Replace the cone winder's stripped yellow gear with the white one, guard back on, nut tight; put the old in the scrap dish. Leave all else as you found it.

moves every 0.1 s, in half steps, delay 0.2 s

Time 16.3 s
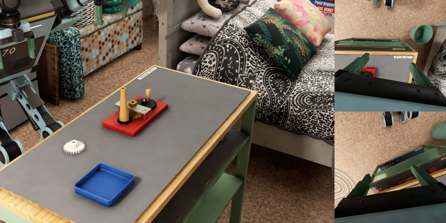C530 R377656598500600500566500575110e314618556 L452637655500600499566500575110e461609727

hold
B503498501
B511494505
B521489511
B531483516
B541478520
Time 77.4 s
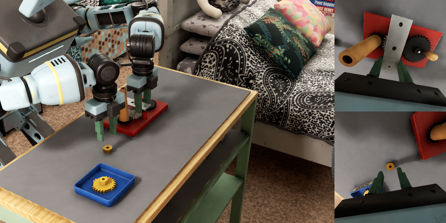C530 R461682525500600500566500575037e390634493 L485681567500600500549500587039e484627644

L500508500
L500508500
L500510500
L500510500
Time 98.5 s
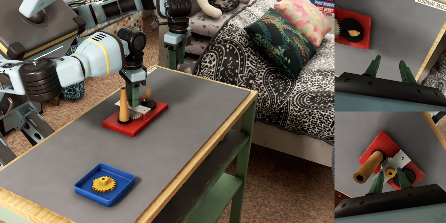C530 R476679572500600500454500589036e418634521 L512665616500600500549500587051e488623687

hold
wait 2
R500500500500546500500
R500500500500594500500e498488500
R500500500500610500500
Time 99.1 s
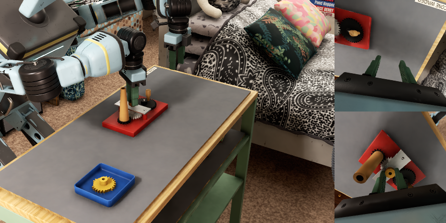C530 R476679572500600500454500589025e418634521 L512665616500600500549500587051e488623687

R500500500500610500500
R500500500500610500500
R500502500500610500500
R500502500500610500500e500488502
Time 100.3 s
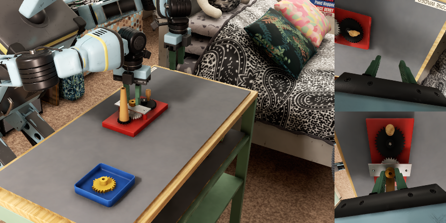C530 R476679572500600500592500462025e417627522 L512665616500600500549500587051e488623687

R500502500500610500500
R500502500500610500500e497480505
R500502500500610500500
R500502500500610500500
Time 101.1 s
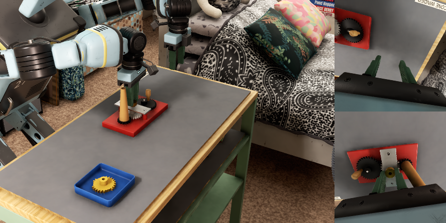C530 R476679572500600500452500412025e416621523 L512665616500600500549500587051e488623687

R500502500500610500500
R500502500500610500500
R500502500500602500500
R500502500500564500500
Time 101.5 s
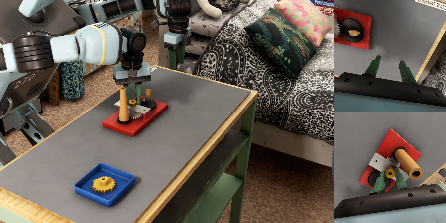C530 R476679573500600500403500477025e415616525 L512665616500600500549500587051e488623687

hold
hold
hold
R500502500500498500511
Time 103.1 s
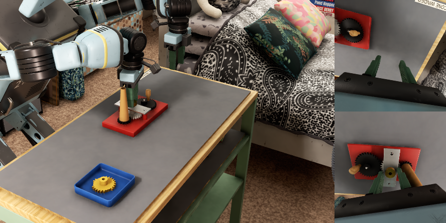C530 R476679573500600500488500401036e416622523 L512665616500600500549500587051e488623687

R500500500500390500500e502506500
R500500500500390500500
R500500500500390500500
R500502500500390500500
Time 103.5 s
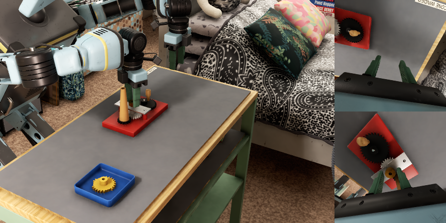C530 R476679572500600500565500424036e417626522 L512664616500600500549500587051e488623687

R500500500500390500500
R500500500500390500500
R500498500500390500500
R500500500500390500500
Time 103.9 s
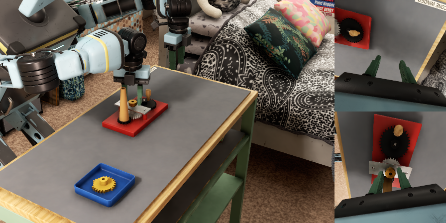C530 R476679572500600500600500498036e417629522 L512665616500600500549500587051e488623687

R500500500500390500500e502504500
R500500500500392500500
R500500500500392500500
R500500500500390500500
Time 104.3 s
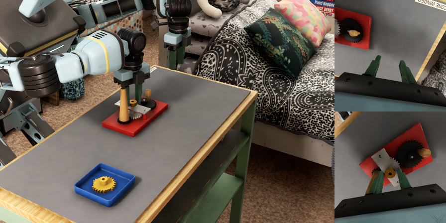C530 R476679572500600500568500573036e418631521 L512665616500600500549500587051e488623687

R500500500500390500500
R500500500500390500500
R500500500500398500500e502504502
R500500500500438500500
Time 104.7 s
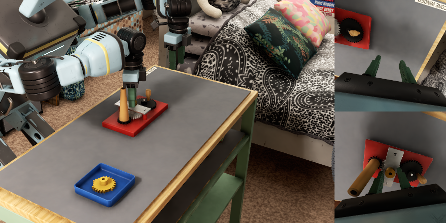C530 R476679572500600500492500600036e418633521 L512665616500600500549500587051e488623687

R500500500500478500500
hold
R500500500500500500464
hold
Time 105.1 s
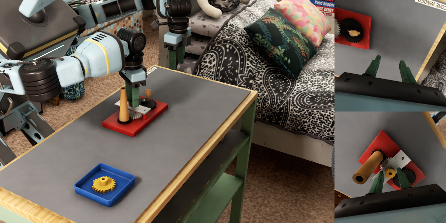C530 R476679572500600500454500589036e418634521 L512665616500600500549500587051e488623687

hold
hold
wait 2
R500500500500548500500
R500502500500594500500
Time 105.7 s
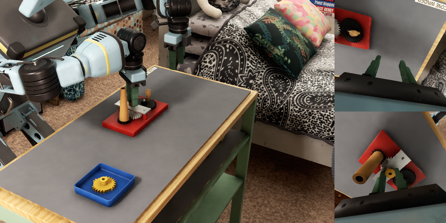C530 R476679572500600500454500589025e418634521 L512665616500600500549500587051e488623687

R500502500500608500500
R500502500500608500500e498486502 Le500500500
R500502500500610502500
R500502500500610502500
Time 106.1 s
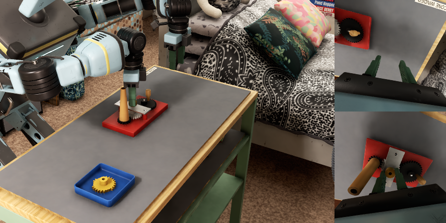C530 R476679572501600500508500600025e418633521 L512665616500600500549500587051e488623687

R500502500500610500500
R500502500500610500500
R500502500500610500500
R500502500500610500500e498486502
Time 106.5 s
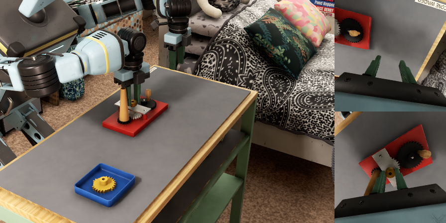C530 R476679572500600500580500561025e417631521 L512665616500600500549500587051e488623687

R500502500500610500500
R500502500500610500500
R500502500500610500500
R500502500500610500500e499484504
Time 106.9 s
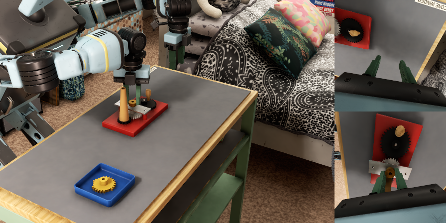C530 R476679572500600500598500481025e417628522 L512664616500600500549500587051e488622687

R500502500500610500500
R500502500500610500500
R500502500500610500500
R500502500500610500500
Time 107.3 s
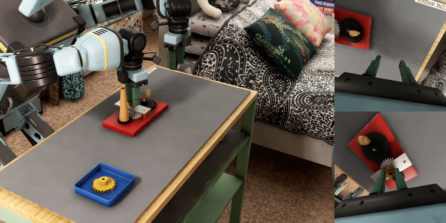C530 R476679572500600500552500414025e416625522 L512665616500600500549500587051e488623687

R500502500500610500500e497480507
R500502500500610500500
R500502500500610500500
R500502500500610500500
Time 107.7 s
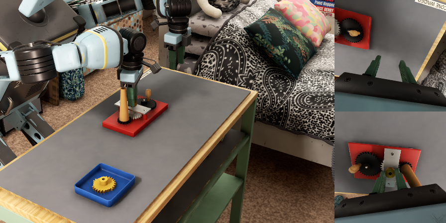C530 R476679572500600500471500404025e416622523 L512665616500600500549500587051e488623687

R500502500500610500500
R500502500500610500500
R500502500500610500500e496476511
R500502500500602502500
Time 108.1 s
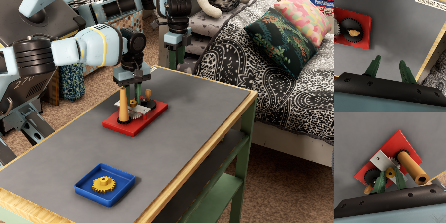C530 R476679572500600500409500458025e415618524 L512665616500600500549500587051e488623687

R500502500500562500500
R500502500500522500500
hold
hold
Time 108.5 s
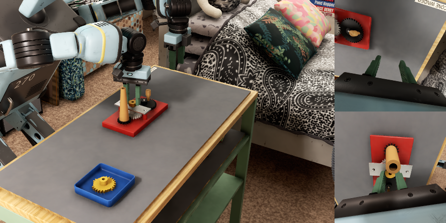C530 R476679572500600500403500524025e414614526 L512665616500600500549500587051e488623687

R500502500500486500511
R500502500500470500500
R500500500500436500500
R500500500500406500500
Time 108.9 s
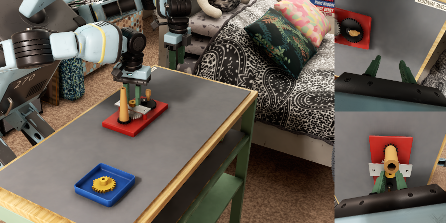C530 R476679572500600500403500523032e414614526 L512665616500600500549500587051e488623687

R500500500500394500500
R500500500500390500500
R500498500500390500500e503514495
R500500500500390500500
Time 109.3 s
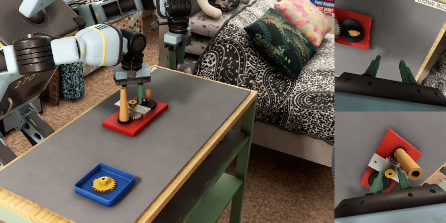C530 R476680573500600500408500461036e415619524 L512665616500600500549500587051e488623687

R502500500500390500500
R500502500500390500500
R500500500502390500500
R500500500500390500500
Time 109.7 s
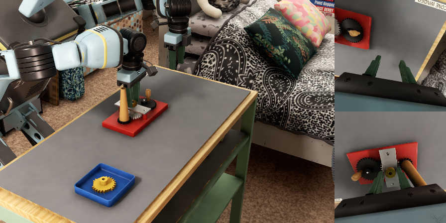C530 R476680572500600500467500406036e416622523 L512665616500600500549500587051e488623687

R500500500500390500500e502508500
R500500500500390500500
R500500500500392500500
R500500500500392500500
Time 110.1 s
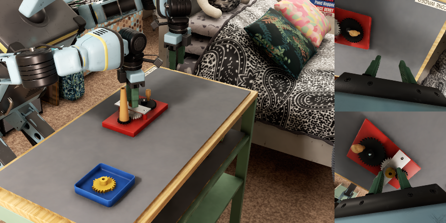C530 R476680573500600500548500413036e417626522 L512665616500600500549500587051e488623687

R500500500500390500500
R500500500500390500500
R500500500500390500500e502506500
R500500500500390500500
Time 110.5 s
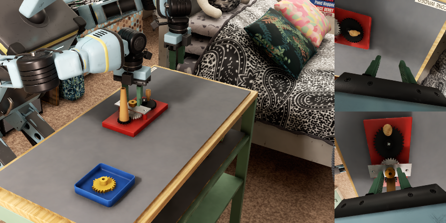C530 R476680572500600500597500477036e417629522 L512665616500600500549500587051e488623687

R500500500500390500500
R500502500500390502500
R500500500500390500500
R500500502500398500500
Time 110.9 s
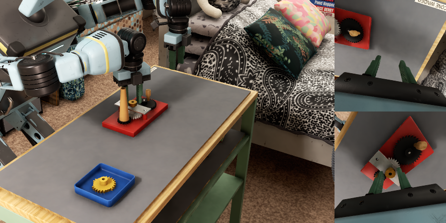C530 R476680572500600500582500557036e417631521 L512665616500600500549500587051e488623687

R500500500500438500500
R500500500500478500500
hold
R500500500500500500464
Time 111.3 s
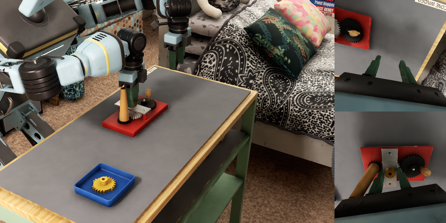C530 R476680573500600500527500596036e418633521 L512665616500600500549500587051e488623687

hold
hold
hold
hold
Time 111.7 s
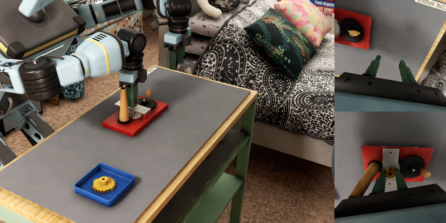C530 R476680572500600500525500597025e418633521 L512665616500600500549500587051e488623687

hold
R500500500500548500500e500490502
R500500500500594500500
R500500500500608500500
R500500500500608500500
R500500500500610500500
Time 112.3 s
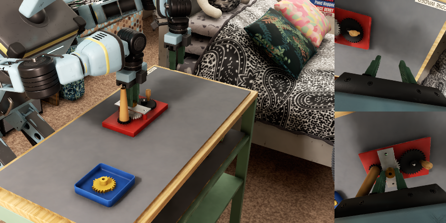C530 R476680572500600500557500582025e418632521 L512665616500600500549500587051e488623687

R500500500500610500500e499482504
R500500500500610500500
R500500500500610500500
R500500500500610500500
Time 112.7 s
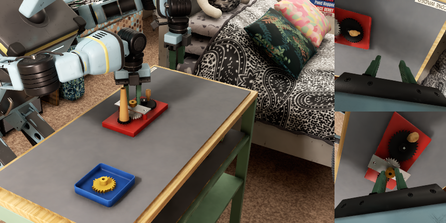C530 R476680572500600500599500513025e417630521 L512665616500600500549500587051e488623687

R500500500500610500500
R500500500500610500500
R500500500500610500500
R500500500500610500500e497480505
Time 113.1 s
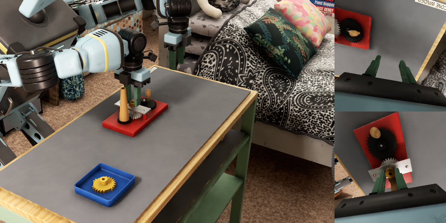C530 R476680572500600500576500435025e417627522 L512665616500600500549500587051e488623687

R500500500500606500500
R500500500500584500500
R500500500500560500500
R500500500500550500500
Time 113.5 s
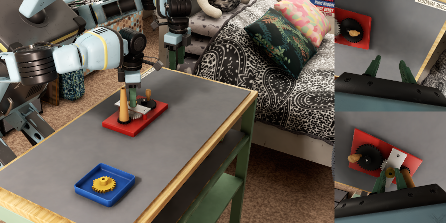C530 R476680572500600500503500400025e416624522 L512665616500600500549500587051e488623687

R500500500500546500500
R500500500500546500500
R500500500500544500500
R500500500500528500500
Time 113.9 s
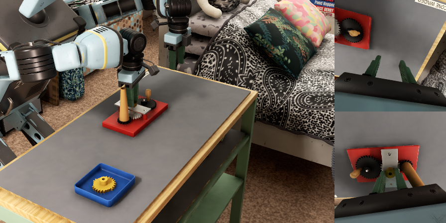C530 R476680572500600500463500407025e416622523 L512665616500600500549500587051e488623687

R500500500500512500500
hold
hold
R500500500500504500511
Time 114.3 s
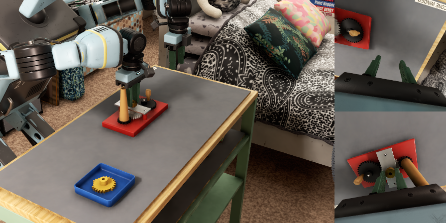C530 R476680572500600500445500416025e416622523 L512665616500600500549500587051e488623687

hold
hold
hold
R500486500
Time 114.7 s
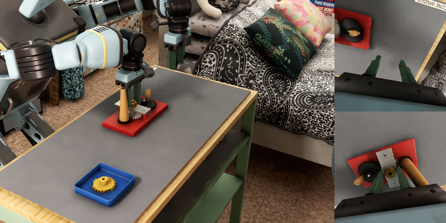C530 R476680572500600500444500417036e416622523 L512665616500600500549500587051e488623687

R500460500
R500432500
R500408502
R497400495
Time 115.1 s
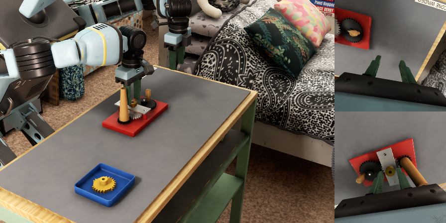C530 R476676572500600500444500417036e415620523 L512665616500600500549500587051e488623687

R490398482
R477418458
R461450433e453474453
R451484414e443486434
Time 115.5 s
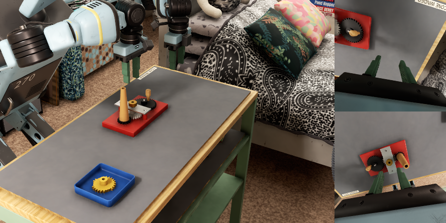C530 R475654571500600500444500417036e412611526 L512665616500600500549500587051e488623687

R448508409e439506425
R448520411
R451524414
R458522427
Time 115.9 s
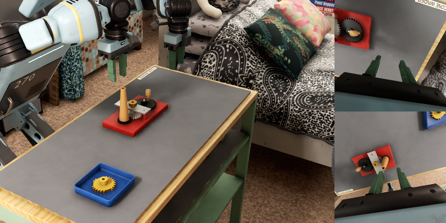C530 R465649553501600500444500417036e400608512 L512665616500600500549500587051e488623687

R468516447
R481510469
R493504487
hold
